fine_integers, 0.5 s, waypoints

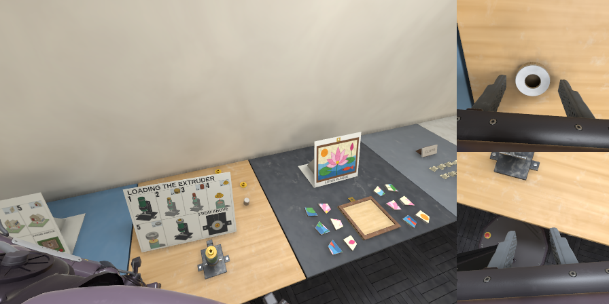R 173 -66 144, 30 36 -88, 77 -64 0, 46. L 114 299 35, 0 0 -100, 45 -89 0, 73. Base. Head 14 45. Camera 131 21 822, 69 17 -71, 24 -97 0
17292,-6604,14420,-25916,-12199,-6543,4601,11372,29872,3470,30547,7219,69,7282,0,0,0,2446,7854

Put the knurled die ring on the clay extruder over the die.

17283,-6601,14420,-25909,-12199,-6551,4601,11304,29888,1706,30534,7219,74,7282,4,-4,0,2457,7879
